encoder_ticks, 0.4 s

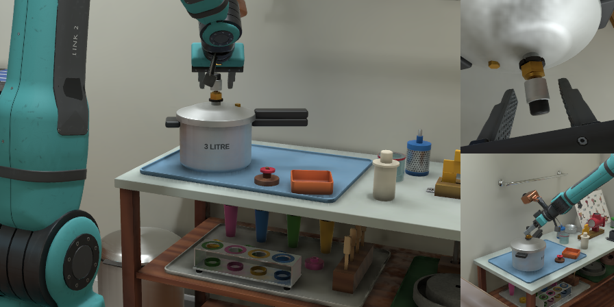R joints 15 5 123 67 22 -86, 763 -101 196, 70 18 -69, -25 97 0, 52. Camera -851 -455 488, 95 19 -27, 20 -98 1
2214,2108,3443,2812,2303,1065,52

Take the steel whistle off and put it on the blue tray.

2214,2109,3442,2813,2304,1064,21
